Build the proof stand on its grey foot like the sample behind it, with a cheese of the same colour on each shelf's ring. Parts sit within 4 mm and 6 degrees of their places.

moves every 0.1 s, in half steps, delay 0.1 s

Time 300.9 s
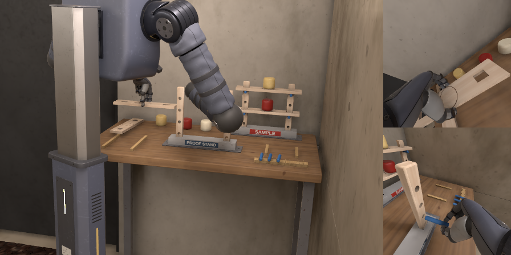C515 R533619694510588547598500479001t515536624i516558625m507545563r490542556l478542551e528584600 L447612774500600500479500402052t514486624i523420625m506419625r490457556l478458551e364559725

hold
R500500500
R501500502
R502498504502502499500
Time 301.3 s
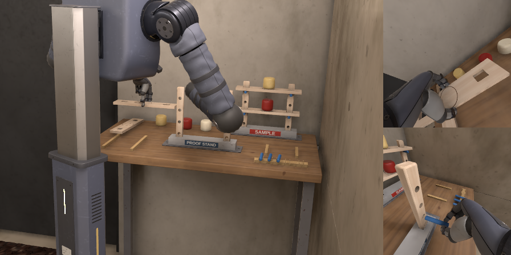C515 R533619694510588547598500479001t515536624i516558625m507545563r490542556l478542551e528584600 L447612774500600500479500402052t515486624i523419625m506419625r490457556l478458551e364559725

R500498504
R501498506
R501500508
R503500512
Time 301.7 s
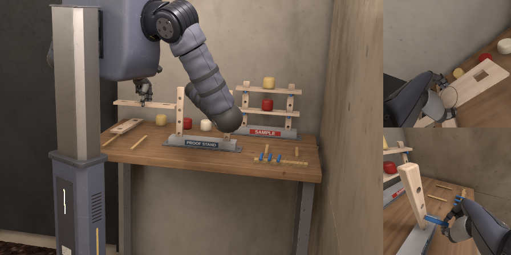C515 R533618695511587547598500478001t515536624i516558625m507545563r490542556l478542551e527585601 L447612774500600500479500402052t515486624i523419625m506419625r490457556l478458551e364559725

R502500514
R502498510
hold
hold
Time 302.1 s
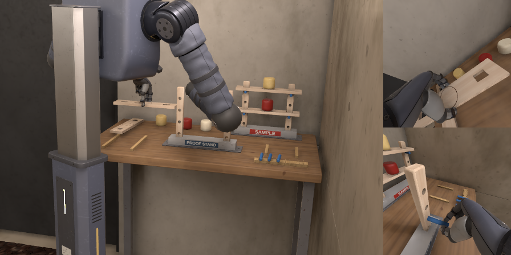C515 R534618698511587547598500478001t515536624i516558625m507545563r490542556l478542551e527585604 L447612774500600500479500402052t515486624i523419625m506419625r490457556l478458551e364559725

hold
R502500510
R504500520499502498500
R505500526
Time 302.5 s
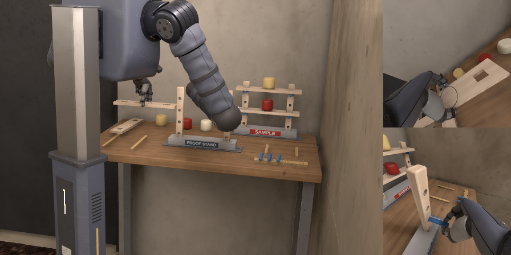C515 R535618700511587547597499478001t515536624i516558625m507545563r490542556l478542551e527585606 L447612774500600500479500402052t515486624i523419625m506419625r490457556l478458551e364559725

R504500529500500500500
R506498528
R506500524
R504500514
